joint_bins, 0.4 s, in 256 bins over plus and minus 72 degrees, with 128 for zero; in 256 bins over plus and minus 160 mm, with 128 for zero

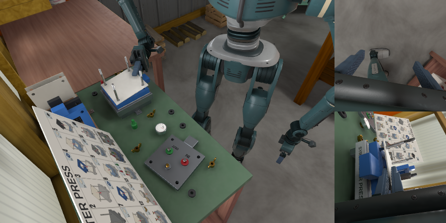R joints 38 89 -116 119 -98 -68 -113, 309 -342 958, 95 31 -7, 9 -4 99, 7. L joints 6 34 -94 49 -161 15 -25, 97 328 495, -1 -1 -100, 99 -17 0, 110. Torso joints 489. Camera 853 134 1533, -55 -35 -75, -46 88 -7

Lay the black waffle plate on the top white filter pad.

127 129 127 129 127 127 128 18 128 128 128 128 128 128 128 255 128
